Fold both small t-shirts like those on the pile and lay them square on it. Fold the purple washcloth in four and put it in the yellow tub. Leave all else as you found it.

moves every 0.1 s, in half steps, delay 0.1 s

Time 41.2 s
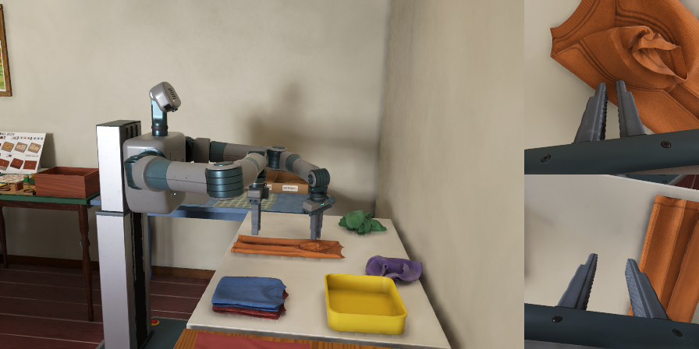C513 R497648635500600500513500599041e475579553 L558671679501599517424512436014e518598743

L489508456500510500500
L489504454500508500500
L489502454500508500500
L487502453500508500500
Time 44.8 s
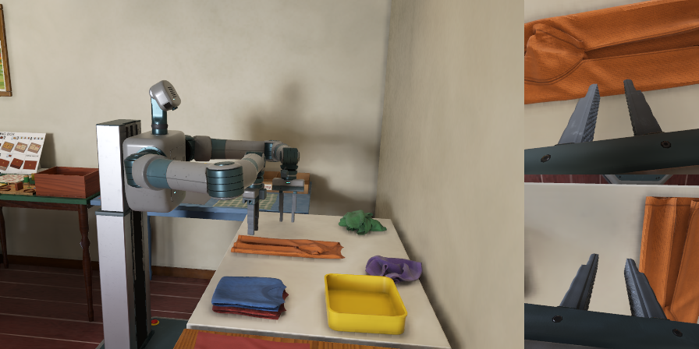C513 R494649637499600501528499596038e475579554 L528653682498599486401500512036e513595774

R473512520504538503500 L450502510
R472514522504540503500 L448502510
R474514522504542503500 L446504512
R474516524504542503500e509508509 L445504514
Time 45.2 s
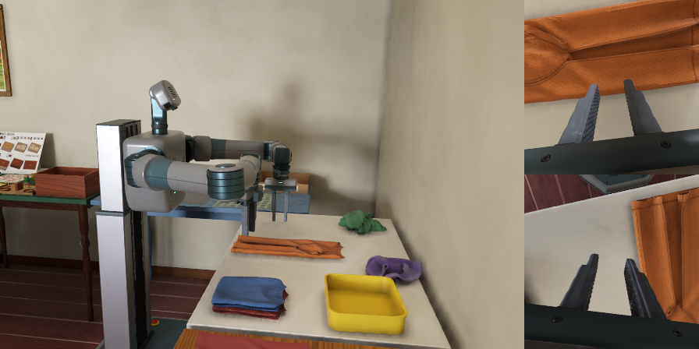C513 R490651640498600503549498587038e476581554 L520654683499599486401500512036e512595777

R476516525504544503500 L443506515
R476518526504544503500 L443506515
R478520527504546503500 L441508515
R477522529504546503500 L441508513
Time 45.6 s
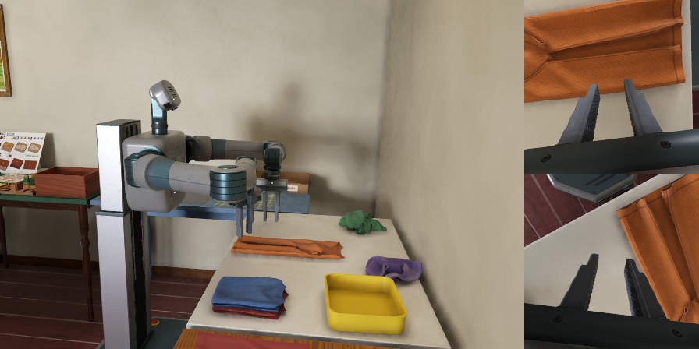C513 R486654644498600506570497572038e478582556 L510655686499599486401500512036e511596779

R479522529504546503500 L443510513
R479522529504546503500 L443512513
R483522528504546503500 L445514514e496508510
R484524526504544503500 L445516514e497508508
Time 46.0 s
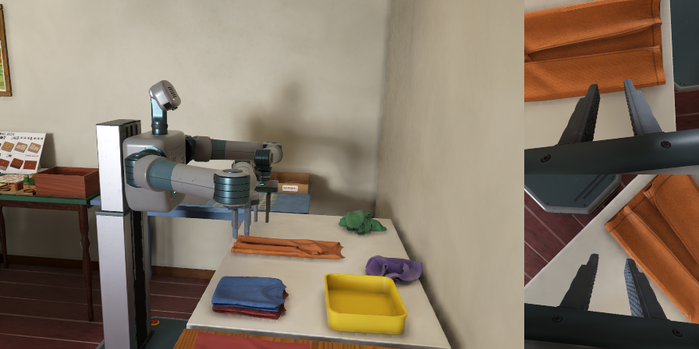C513 R482658649498600508587497550038e480586559 L501657688499599486401500512036e511598781

R486522526504544503500 L447516512
R488522526504542503500e512520516 L450518508
R490522525504540503500e510518512 L452522507
R494522523504538501500 L457524505
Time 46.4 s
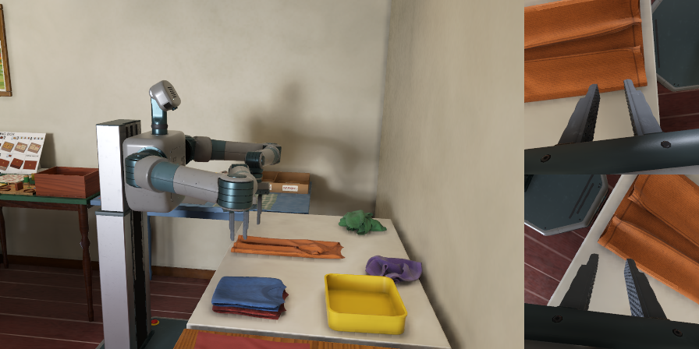C513 R480663653499599511597498525038e483590562 L492660690499599486401500512036e510600782

R495522521504536501497 L463526502
R497520520504532501497 L470526499
R497518518504530503497 L474530496
R497516516502528502497 L483528495
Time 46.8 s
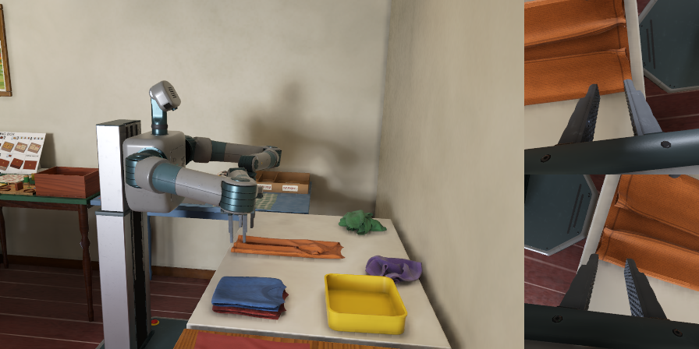C513 R479667657501599513600499503038e484594564 L485664690498599486401500512036e510604781

R498514514502524502497 L489526494
L495516495
hold
R500498502500502498500
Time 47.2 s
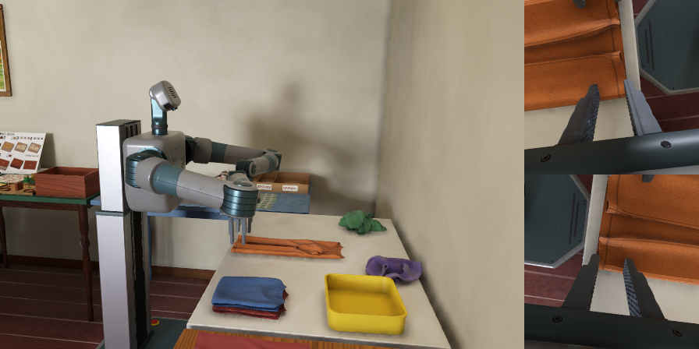C513 R479669659501599514599500489035e485597566 L483669690498599486401500512036e510607779

hold
hold
R498498500500500500500
hold
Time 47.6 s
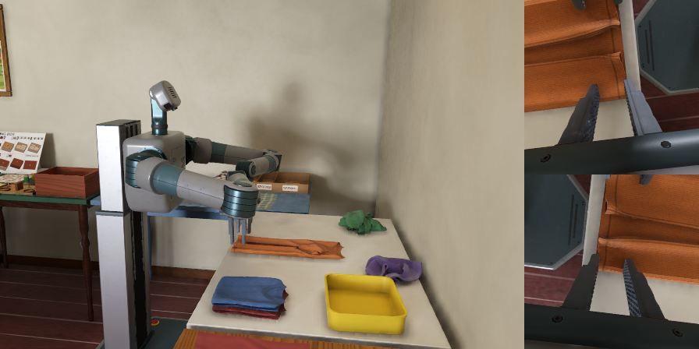C513 R479669660502599514599500488035e485597566 L483669689498599486401500512036e510608779

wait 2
R500518500500500500503 L498516500
R500534500 L500534500
R500544500 L500542502
R500536502 L500538502500500500503
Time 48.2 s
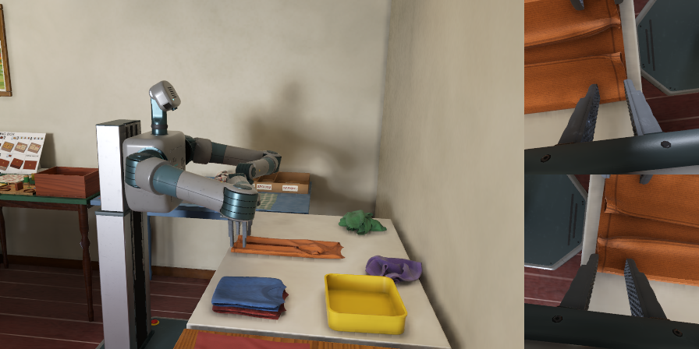C513 R480673659502599514599500488038e485599566 L483673689498599486401500512036e510609779

R500524502 L500524502
R500516502500500500491 L500516500500500500493
L500508500500500500490
R502506498500500500496 L502504500500500500494
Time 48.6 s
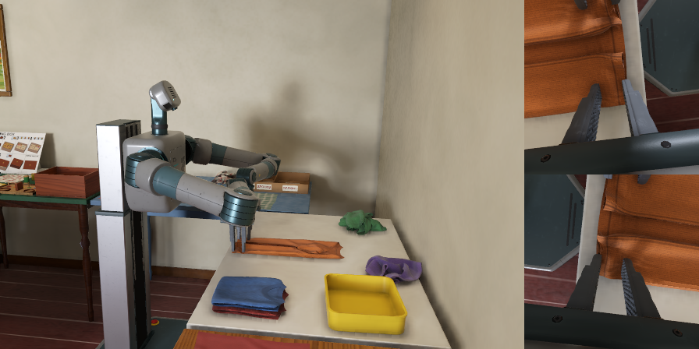C513 R480677660502599514599500488030e484603567 L484677690498599486401500512030e509613780

R504504499 L502504500
R504504499500500500492 L504504499500500500494
R506504499 L504504499
R504504499500500500495 L504504499500500500493
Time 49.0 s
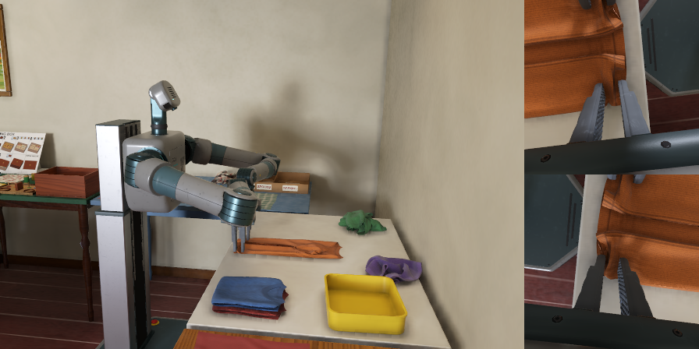C513 R480677660502599514599500488019e484603566 L484677689498599486401500512020e509613780

R506504499 L506504501
R504504499500500500495 L504504501500500500495
R506504499 L506504501
R504504499500500498494 L504504501500500500497
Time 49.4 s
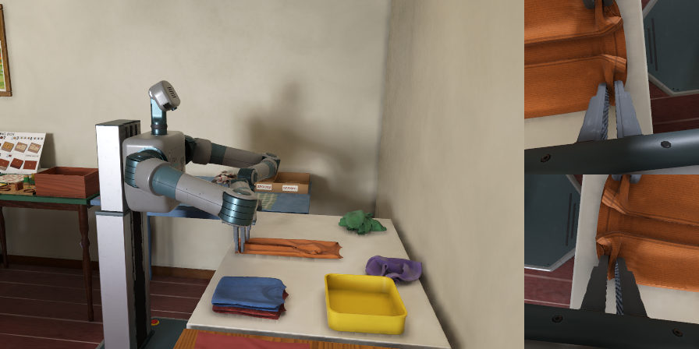C513 R481677660501599514599500488011e484603566 L485677689498599486401500512010e509613780

R504504499498500498495 L504504501
R504504499 L504504501
R506504499 L506504501
hold
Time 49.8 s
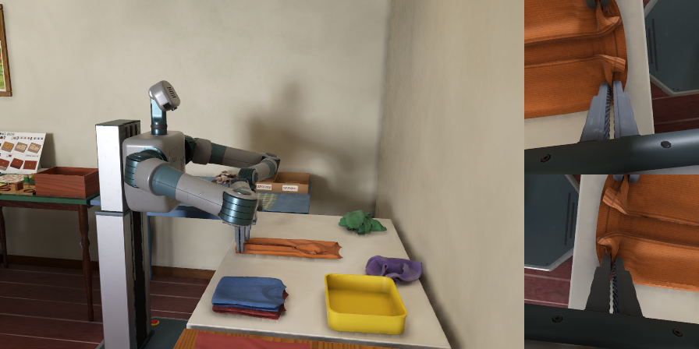C513 R482677660502599514599500488005e484603566 L486677689498599486401500512006e509613780

R504504499 L504504501
hold
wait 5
R500502498 L500502500
R502492498 L502492500
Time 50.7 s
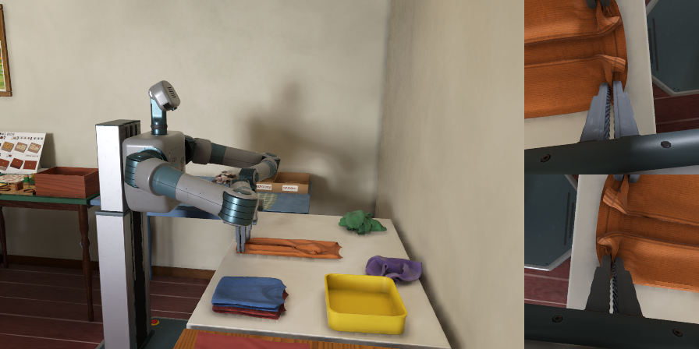C513 R483677659502599514599500488005e484603566 L486677689498599486401500512006e509613781

R502480498e502480500 L502480500
R504470499e502474498 L504470501
R506462499e502468498 L506462499
R508460499e501472494 L510460500
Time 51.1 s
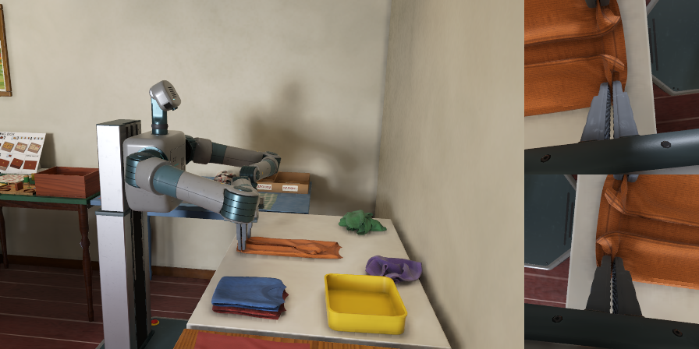C513 R483674659502599513599500488004e485601566 L487674689498599486401500512005e509611780

R514458498e501470496 L514458498500500498495
R520458499e501470496 L519458497
R527456498e499468492 L525456496
R533454497e499466494 L531454495
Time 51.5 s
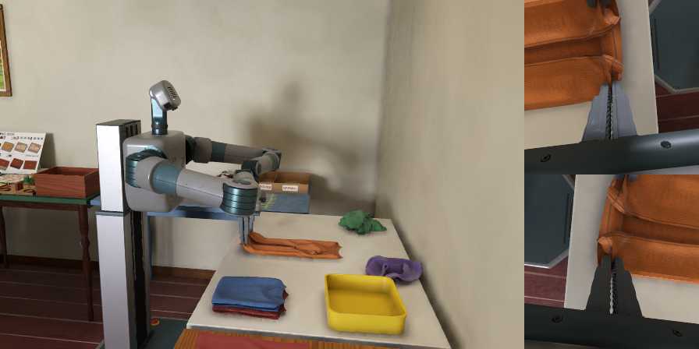C513 R486667659502599513599499488004e485595566 L490667689499599486401500512004e510606780

R535454495 L537454496
R543454495 L545454495
R545458495 L547458495
R535470495 L535472495
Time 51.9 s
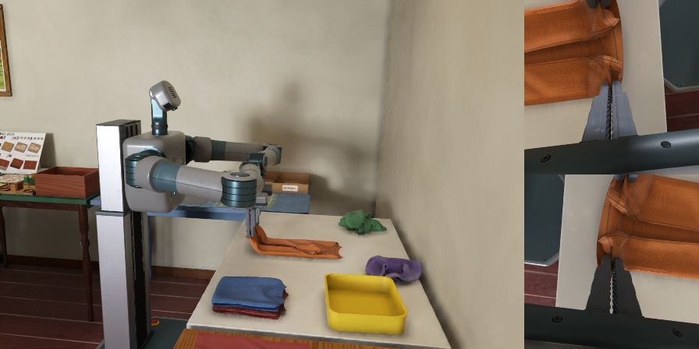C513 R493659658502599513599500488004e485589565 L497659688498599486401500512004e511600780

hold
L502494498
hold
hold
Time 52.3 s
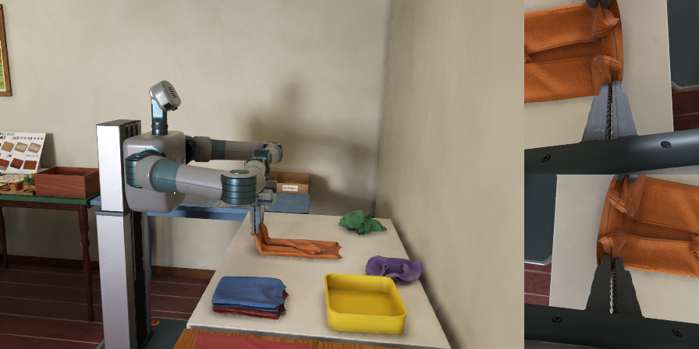C513 R497657658502599513599500488004e484587565 L500657687498599486401500512004e511598780

hold
hold
R521486497 L521488497
R543474495 L543474495
R566464492 L566464492
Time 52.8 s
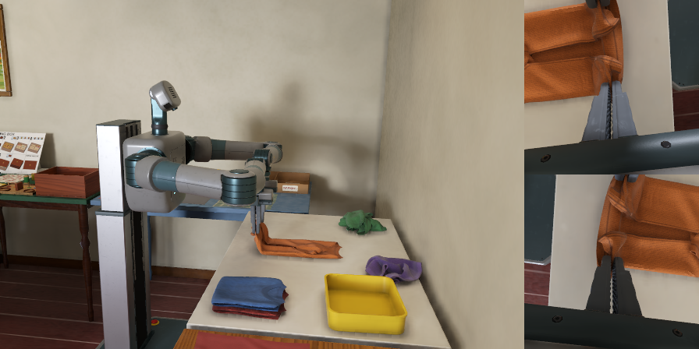C513 R498656657502599513599499488004e484587565 L502656687499599486401500512004e511597780

R572466491 L572466491
R579470490 L578470492
R580472491e506488511 L580472491e504480488
R582476491e510486516 L582476491
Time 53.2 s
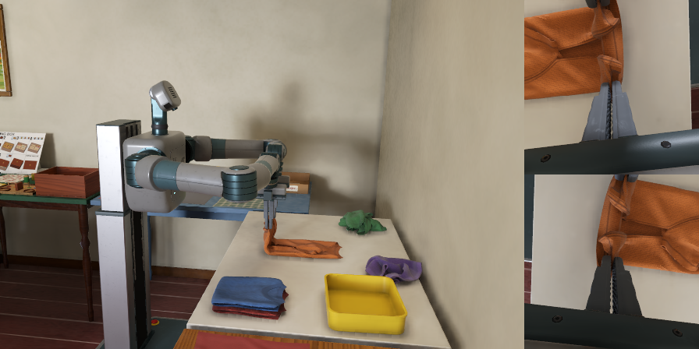C513 R511650656502599514599500488004e485584565 L515650686498599486401500512004e512594779

R584482491 L585482489
R587490490 L587490490
R589492488 L589492490
R587498490 L587498490
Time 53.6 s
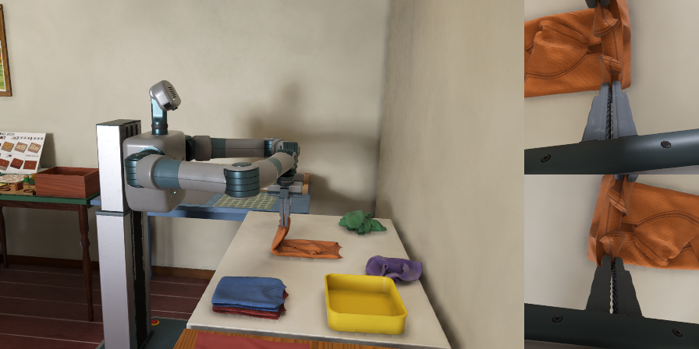C513 R526648654502599513599500488004e487582569 L530647684498599486401499513004e513592776

R583504489 L584504491
R579508490 L580508491e510502463
R577512490 L577514490e510498461
R572518491 L572518491e508506465
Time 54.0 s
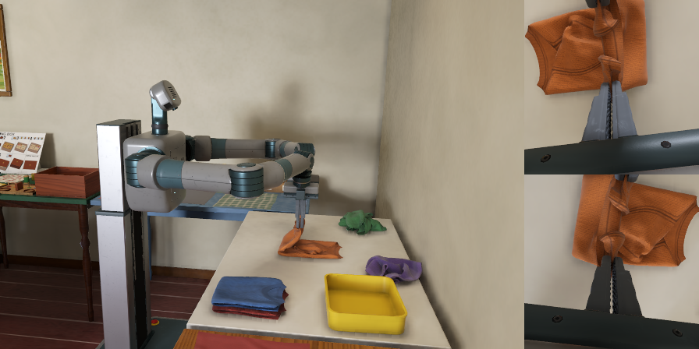C513 R541648652501599514599500488004e490584573 L545648682498599486401499513004e514592770

R568522493 L568522493e508510463
R562526492 L562524494
R556530493 L556528493
R550532494 L548532493
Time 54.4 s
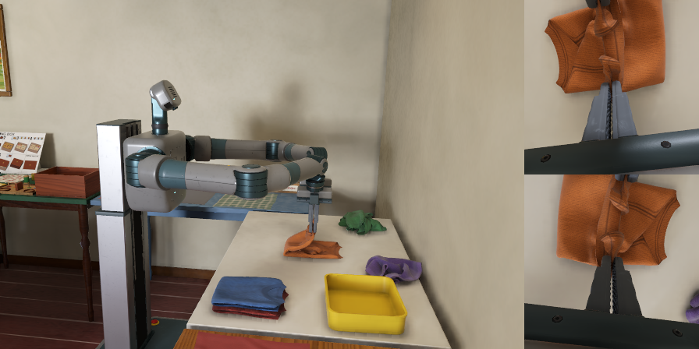C513 R553653651501599514599500488004e493586579 L557653680498599486401500512004e516592764

R543532495 L543534495
R537534496 L537536496
R531536495 L531534497
R525536498 L523536498
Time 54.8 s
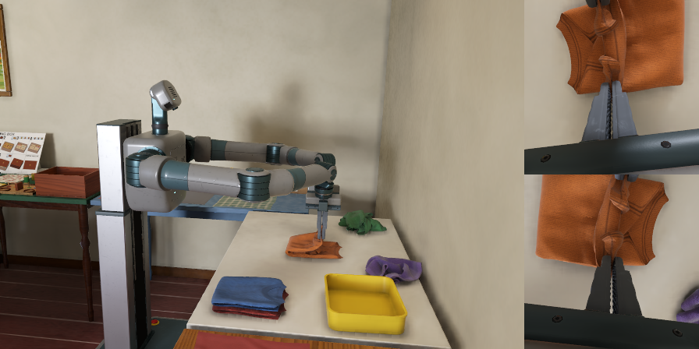C513 R561659650502599514599500488004e495589584 L565659679498599486401500512004e517595759

R519536497 L518536499
R512534498 L512534500
R508534499 L511532498
R504530499 L504530499
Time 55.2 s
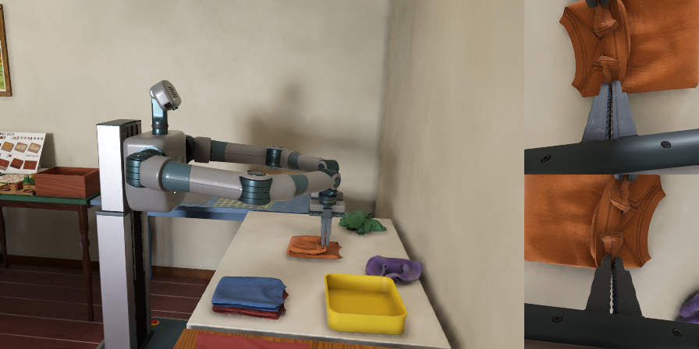C513 R564665649502599514599500488004e496593587 L568665679498599486401500512004e517599756

R500528500 L502530500
R498518500 L498520500
hold
hold
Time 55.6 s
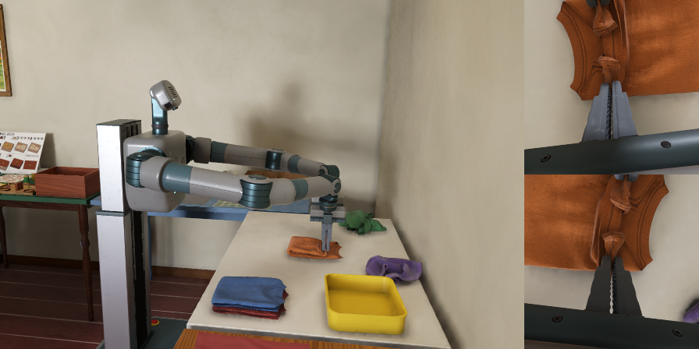C513 R565670649502599513599500488004e496596588 L569670679498599486401500512004e516602755

R498498500
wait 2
R506498499500500500518 L508498501500500500519
R514500498500500500520 L514500498500500500520
R518500499 L519500497
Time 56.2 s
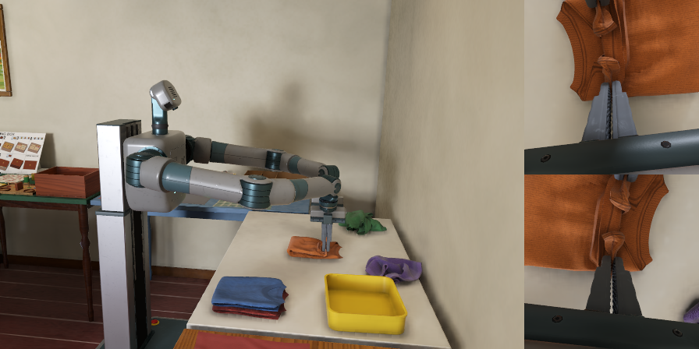C513 R565670649502599513599500488006e496596588 L569670679499599486401500512009e516602755

R518498499 L517498497
R516490499 L516490499
R514480498 L514480498
R506466499499500494500 L508466499499500494500e502478498
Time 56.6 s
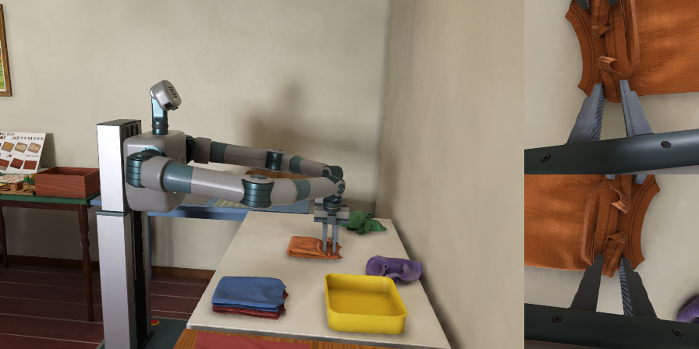C513 R569670649502599514599500488024e497596591 L573670678498599486401500512024e517602752

R496454499500500488496 L496454501498500488496
R475450502499500482500 L475448504497500481500
R455454505497500479494 L454454507497500479494
R430470509496500475500 L432470509498500475500
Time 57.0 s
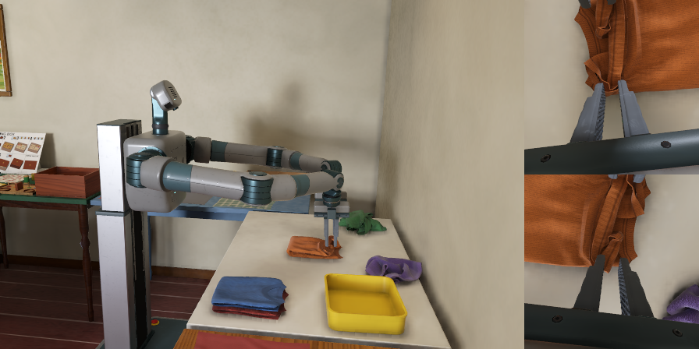C513 R569664649507599513599494488020e496593588 L573664678504599485401506512020e517598756

R418488509498500475500 L418488509498500475500
R434498508499500482500 L434500508497500483500
L463502504
hold
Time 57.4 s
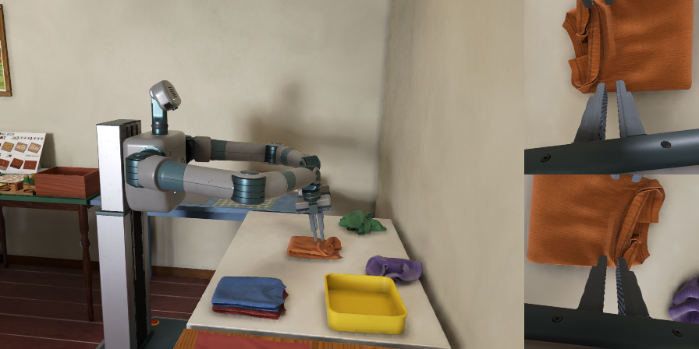C513 R557660650522597511597480488014e491590575 L561660680518597484403520512014e515597769

L498500500
R498500502
hold
hold
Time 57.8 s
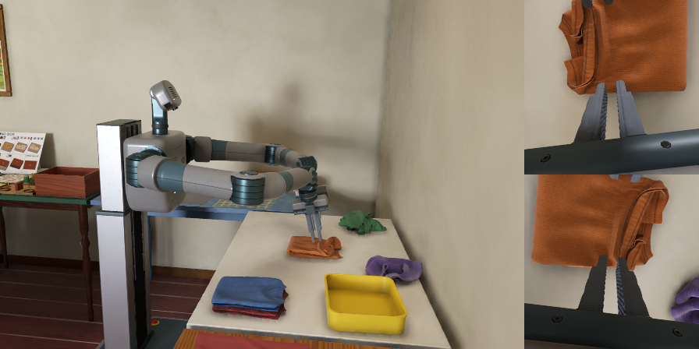C513 R556661650522597511597479488014e490590574 L560661680518597483403520512014e514598770

hold
R496498499 L498496500
hold
R496496499
hold
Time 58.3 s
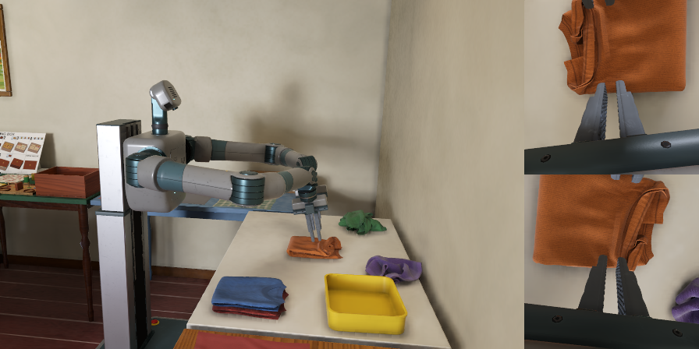C513 R556661650522597511597479488014e490590574 L560660680518597483403520512014e514597770

hold
hold
R485518504504500499495e495510491 L485518494498500500495
R477538504506498499494 L473538490494502499494e494528509
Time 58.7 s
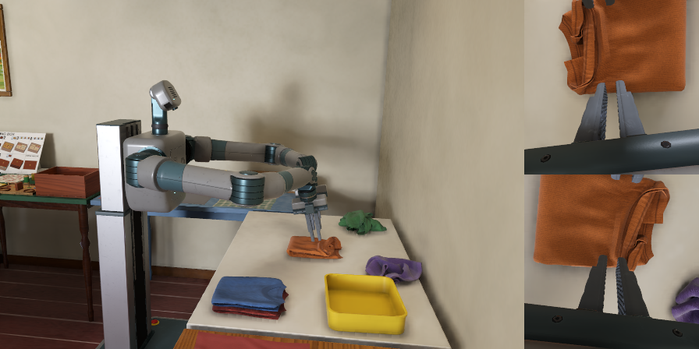C513 R556660650522597511597479488014e490590574 L560660680518597483403520512014e514597770

R479552505506498499500 L475554490e495532505
R494550501 L493550493
R512542498502500500500 L513542496
R529530497 L531528497
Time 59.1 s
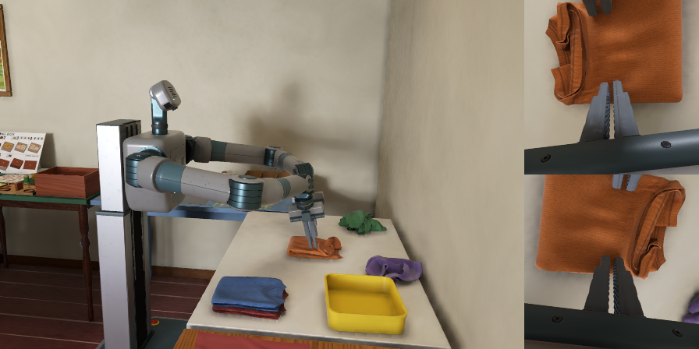C513 R553669651523596514597479488007e489593572 L557669678518596481403521512007e514602771

R543514495 L543514497
R550508494500500500497 L550508494
R554504492 L554504492
R556506493 L556504493
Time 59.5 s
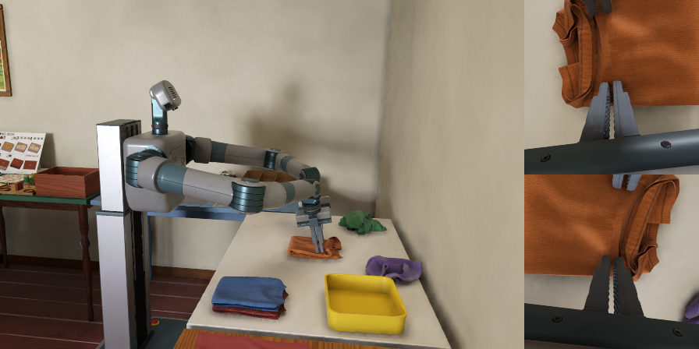C513 R561672650522596515597480488000e490596575 L564672677518596481403521512007e514604768

R556504493500500498508 L556504493
R556504495 L554504494
R556502493 L556502495
R556502495 L556500495
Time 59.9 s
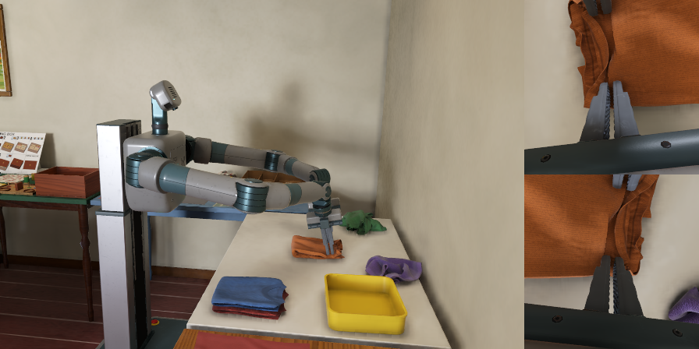C513 R571673648522596515597480488006e493597580 L574673676518596481403520512007e515605761

R554498494 L554496492
R550490494 L550490494
R541472494 L541474494
R531454497 L533454497500500500500
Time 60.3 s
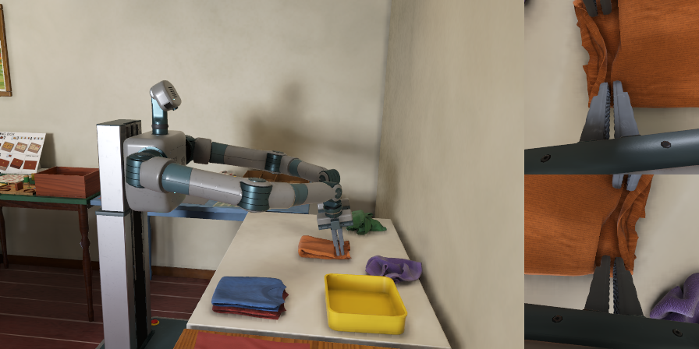C513 R580673647522596515597480488006e496598587 L584673675518596480403520512007e516604754

R512434498500502502500 L512434498500500502500e508462473
R496422499499502506504 L495422503501498506504e507452483
R480424501498500510500 L479418519503490509500
R472434500498500512505 L468424537506480511508
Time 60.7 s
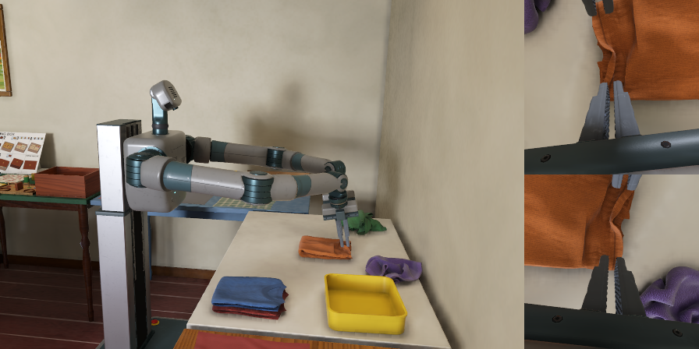C513 R583662647520597515597482488010e497593590 L586662675516597481402518512011e517598751

R460446498496500512500 L458432558508470513500
R448450494496500512506 L450438575510464514505
R434458494496500514500 L439446588512460516500
R426464492496500514505 L434452595512460516506
